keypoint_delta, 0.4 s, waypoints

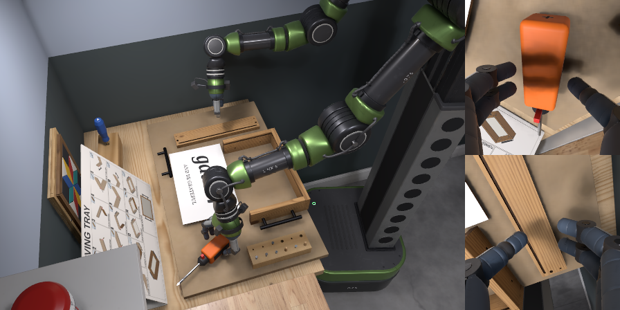R -77 977 1031, 0 100 9, -1 -9 100, 32, tips 0 -25 145, 12 24 147, -12 24 146. L -68 1034 529, -26 97 1, 69 19 -70, 54, tips 0 36 146, 12 -36 147, -12 -35 146. Base. Camera 1951, -2 77 64, 100 3 0

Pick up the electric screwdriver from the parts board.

R500500500501500496500500505t500500500i500499500m500500500 L495517500504501497498499503t500502500i500498500m500498500 B500500500
